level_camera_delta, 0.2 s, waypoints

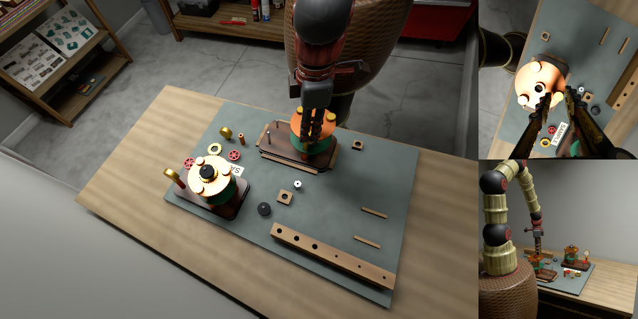R 83 480 348, 0 100 0, -1 0 -100, 30. Base. Camera 668, -16 85 50, 98 19 0

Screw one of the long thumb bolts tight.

R500496500500403500500 B500501500
